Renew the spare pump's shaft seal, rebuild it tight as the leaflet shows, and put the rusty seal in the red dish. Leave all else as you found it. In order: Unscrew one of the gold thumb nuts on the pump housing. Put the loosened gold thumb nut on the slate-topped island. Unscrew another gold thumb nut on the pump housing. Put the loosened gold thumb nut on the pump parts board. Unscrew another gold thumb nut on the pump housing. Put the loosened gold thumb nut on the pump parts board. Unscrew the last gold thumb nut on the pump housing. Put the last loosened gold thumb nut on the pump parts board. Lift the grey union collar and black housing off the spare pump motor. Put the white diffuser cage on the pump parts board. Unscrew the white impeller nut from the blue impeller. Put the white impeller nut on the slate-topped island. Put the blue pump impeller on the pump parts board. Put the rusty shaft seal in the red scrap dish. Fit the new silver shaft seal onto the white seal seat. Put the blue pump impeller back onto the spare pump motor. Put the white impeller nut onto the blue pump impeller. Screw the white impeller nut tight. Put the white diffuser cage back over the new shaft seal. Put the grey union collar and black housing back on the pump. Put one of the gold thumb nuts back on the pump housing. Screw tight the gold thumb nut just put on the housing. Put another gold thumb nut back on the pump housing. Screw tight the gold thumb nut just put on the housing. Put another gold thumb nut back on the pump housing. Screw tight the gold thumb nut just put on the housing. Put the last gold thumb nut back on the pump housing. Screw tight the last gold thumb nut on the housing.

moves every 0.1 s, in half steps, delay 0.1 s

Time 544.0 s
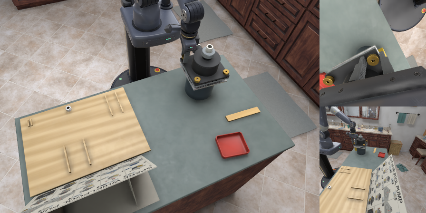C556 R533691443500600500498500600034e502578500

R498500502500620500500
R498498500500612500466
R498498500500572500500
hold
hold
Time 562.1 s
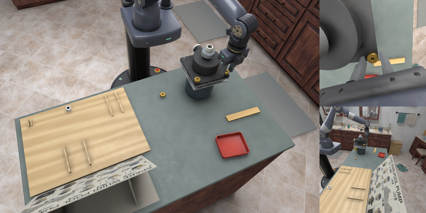C556 R577689422500600500589500546034e526595481

R497504504500594500500
R498504502500616500500
R498504502500618498500
R496502501500620498500
R496498501500622500500
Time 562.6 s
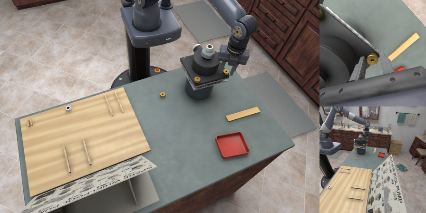C556 R577691422500600500591500458034e526595481

R498498502500620500500
R500498502500618500500
R498498502500620500500
R498498502500622500500
R498498502500620500500
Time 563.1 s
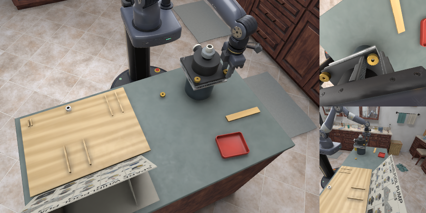C556 R577691422500600500512500401034e527595481

R498498502500620500500
R498498502500620498500
R498498502500622498500
R496498501500622500500
R498498500500618500500
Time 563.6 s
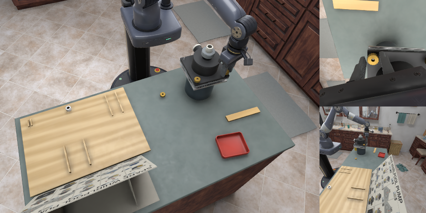C556 R577691423500600500410500456034e527595481

R498498500500620500500
R498498502500620500500
R498498502498620500500
R498498502498620500500
R498498502500618500500
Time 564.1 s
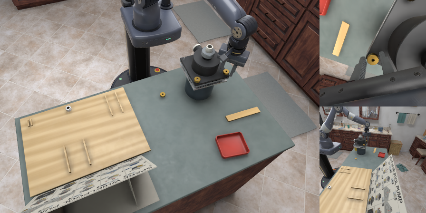C556 R577691422500600500415500553034e527595481

R498498502500620498500
R498498502500620498500
R498498502500622500500
R498498502500620500500
R498498502500610500466
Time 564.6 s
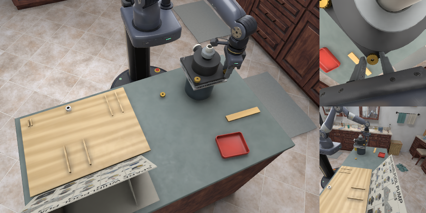C556 R577691422500600500522500598034e527595481

R498498502500572500500
hold
hold
R498498502500492500500
R498496502500450500500
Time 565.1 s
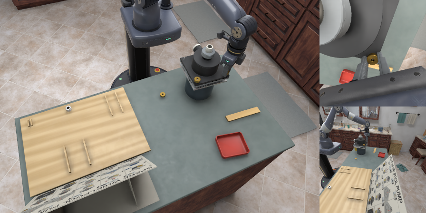C556 R577691422500600500560500580025e527595481

R498494502500404500500
R498492502500384500500
R498490502500382500500
R498490502500378500500
R498490502500380500500
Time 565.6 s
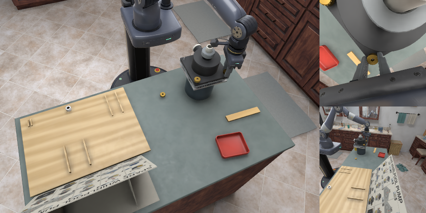C556 R577690422500600500472500596025e527595481

R498490502500382500500
R498490502500378500500
R498490502500380500500
R498490502500380500500
R498490502500380500500
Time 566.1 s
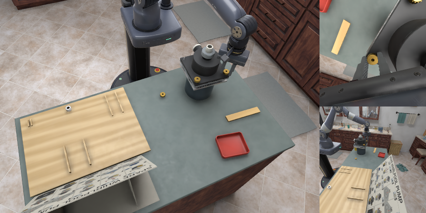C556 R577690422500600500402500518025e526595481

R498490502500378500500
R498490502500380500500
R498490502500380500500
R498490502500380500500
R498490502500378500500
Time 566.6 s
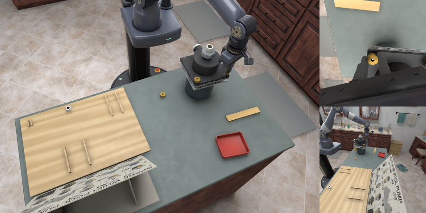C556 R577690422500600500433500426025e526595481

R498490502500380500500
R498490502500380502500
R498490502500378502500
R498490502500380500500
R498490502500378500500
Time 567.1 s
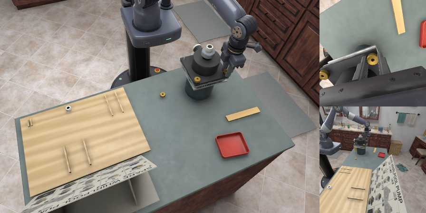C556 R577690422500600500549500413025e526595481

R498490502500382500500
R498490502500380500500
R498490502500380500500
R498490502500380500500
R498490502500386500500
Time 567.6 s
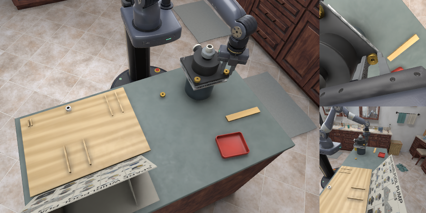C556 R577690422500600500600500505025e526595481

R498490502500428500500
hold
hold
hold
R498492502500500500510
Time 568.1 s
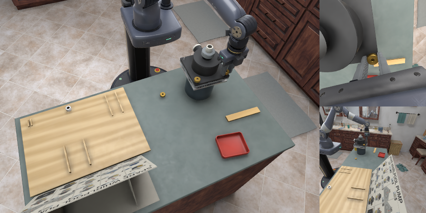C556 R577690422500600500589500546025e526595481

hold
hold
hold
R498502502502526500500
R498504502500574500500
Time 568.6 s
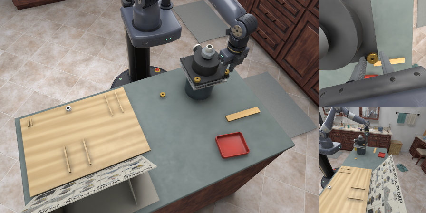C556 R577689422500600500592500540035e526595481

R496504501500608500500
R497504504500620500500
R498504502500622500500
R498502502500622500500
R498498502500620500500
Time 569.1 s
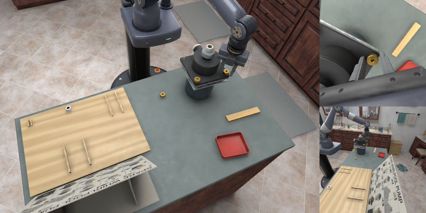C556 R577691422500600500585500447035e527595481

R498498502500618500500
R498498502500620500500
R498498502500622500500
R498498502500618500500
R498498502500620500500
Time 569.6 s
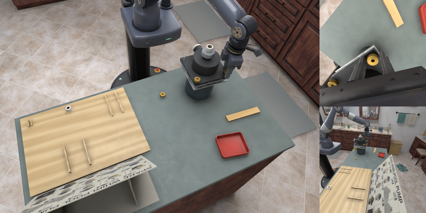C556 R577691423500600500479500402035e527595481

R498498502498620498500
R498498502498622498500
R496498501500620500500
R498498500500620500500
R498498502500620500500
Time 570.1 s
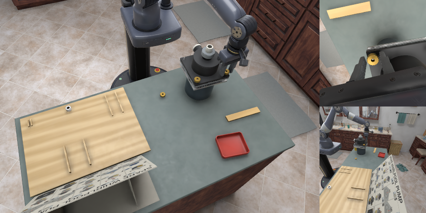C556 R577691422500600500403500478035e527595481

R498498502500618498500
R498498502500620498500
R498498502500620500500
R498498502500622500500
R498498502500620500500
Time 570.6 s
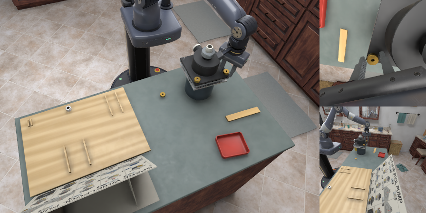C556 R577691423500600500437500578035e527595481

R498498502500620500500
R498498502498620500500
R498498502498620500500
R498498502500620500500
R498498500500592500465
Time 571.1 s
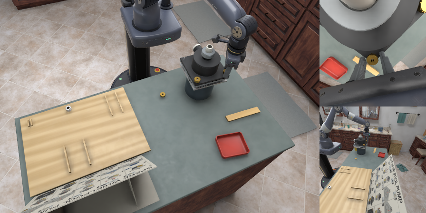C556 R577691423500600500543500590035e527595481

R498498500500544500500
R498498502
hold
R498498502500500500500
hold
R498498502498474500500
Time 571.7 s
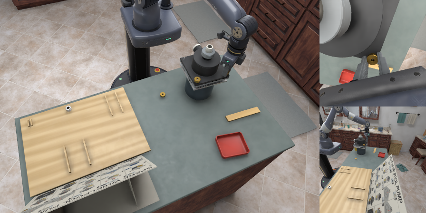C556 R577691422500600500560500580024e527596480

R498496502500426498500
R498492502500390500500
R498490502500380500500
R498490502500380500500
R498490502500380500500
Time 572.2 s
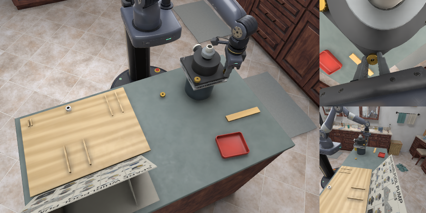C556 R577691422500600500494500600023e527595481

R498490502500380500500
R498490502500380500500
R498490502500382500500
R498490502500378500500
R498490500500378500500
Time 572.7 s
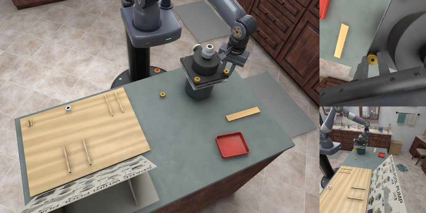C556 R577690423500600500408500539023e526595481

R498490500500380500500
R498490500500382500500
R498490500500382500500
R498490500500380500500
R498490500500380500500
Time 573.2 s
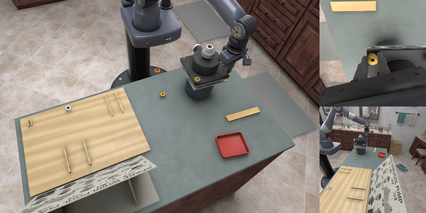C556 R577690423500600500425500433023e526595481

R500490502500382500500
R500490502500380500500
R500490502500380500500
R500490502500380500500
R500490502500378500500
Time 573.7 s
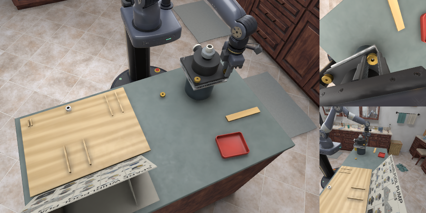C556 R576690422500600500538500407023e526595481

R500490502500378500500
R500490502500378500500
R500490502500382500500
R500490502500378500500
R498490502500378500500
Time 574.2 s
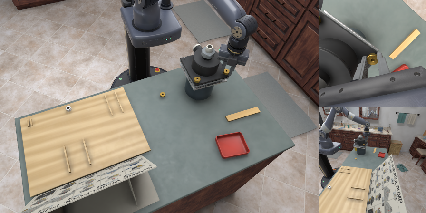C556 R577690422500600500600500494023e526595481

R497490504500406500500
R497490504500456500500
R497490504500488500500
hold
hold
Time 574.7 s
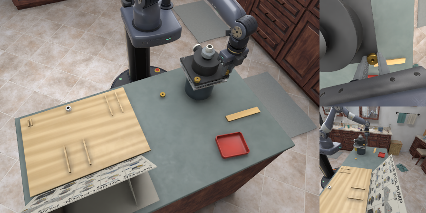C556 R577690422500600500589500546023e526595481

R497492504500500500511
hold
hold
R498500500
R498502500500528500500
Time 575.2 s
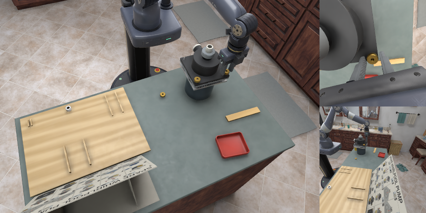C556 R577689423500600499588500547034e526595481

R496504501500576500500
R495504503500608500500
R498504502500618500500
R498504502500620498500
R498500502500620498500
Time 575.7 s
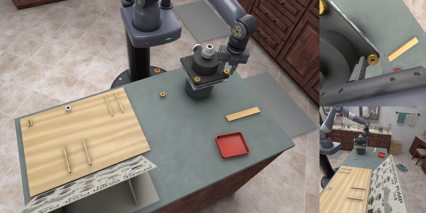C556 R577690422500600500598500479034e527595481

R498498502500620500500
R498498502500620500500
R498498502500620500500
R498498502500620500500
R498498502500618500500
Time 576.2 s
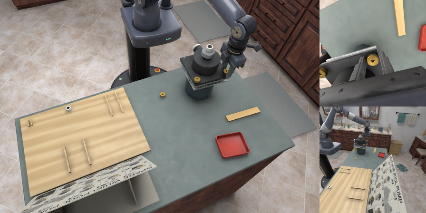C556 R577691423500600500522500403034e527595481

R498498502500622500500
R498498502500622500500
R498498502500618498500
R498498502498620498500
R498498500500620500500
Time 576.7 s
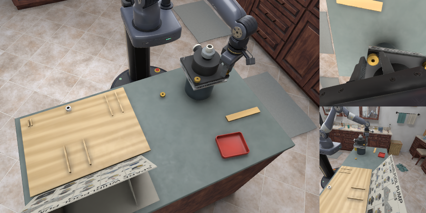C556 R577691423500600500416500446034e526595481

R498498502500620500500
R498498502500620500500
R498498502500618500500
R498498500500620500500
R498498502498622500500
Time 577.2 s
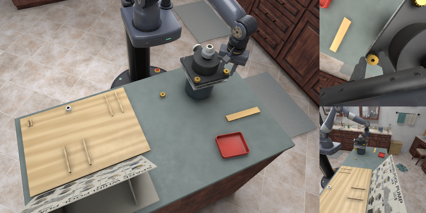C556 R577691422500600500415500552034e527595481

R498498502498620500500
R498498502500622498500
R498498502500620498500
R498498502500620500500
R498498502500620500500
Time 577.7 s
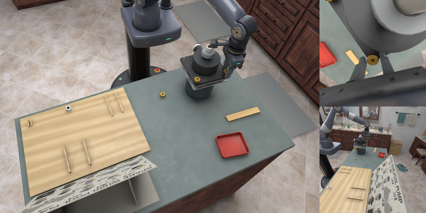C556 R577691422500600500499500600034e527595481

R498498502500594500466
R496498501498546500500
R498498502498512500500
hold
R498498502500472500500
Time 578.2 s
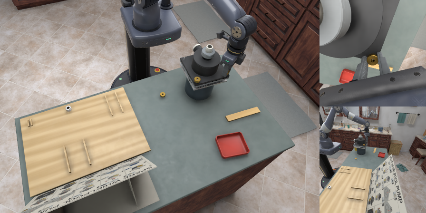C556 R577691422500600500560500580025e526595481

R498496502500426500500
R498492502500392500500
R498490502500382500500
R498490502500382500500
R498488502500380500500
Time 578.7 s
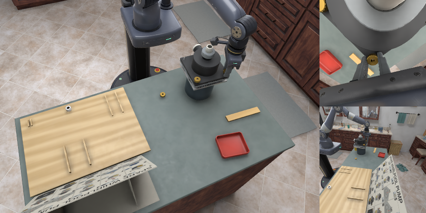C556 R577691422500600500495500600025e526595481

R498490502500378500500
R498490502500380500500
R498490502500382500500
R498490502500380500500
R498490502500378500500
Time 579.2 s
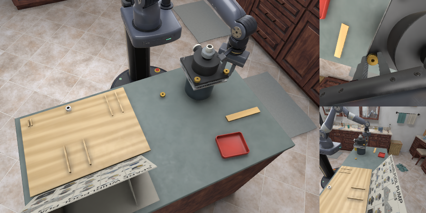C556 R577690422500600500404500528025e526595481

R498490502500380500500
R498490502500382500500
R498490502500380500500
R498490502500378500500
R498490502500380500500
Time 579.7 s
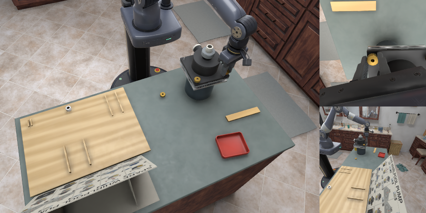C556 R577690422500600500433500426025e526595481

R498490502498380500500
R498490502500382500500
R498490502500378500500
R498490502500380500500
R498490502500380500500
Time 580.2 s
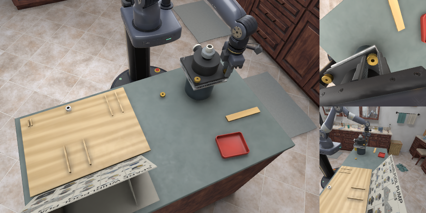C556 R577690422500600500538500408025e526595481

R498490502500380500500
R498490502500382500500
R498490502500380500500
R498490502500380500500
R498490502500380500500
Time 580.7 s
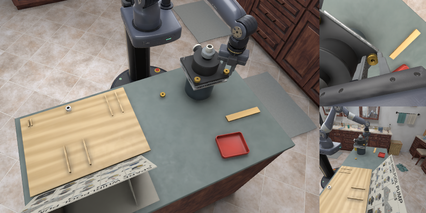C556 R577690422500600500600500495025e526595481

R498490502500408500500
R498490502500454500500
hold
hold
R498490502500500500510
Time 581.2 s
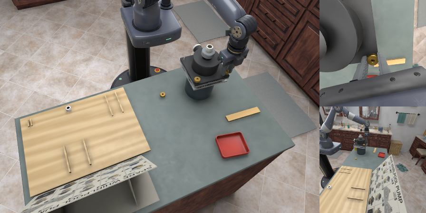C556 R577690422500600500589500546025e526595481

hold
hold
hold
R498504502500508500500
R498504502500544500500
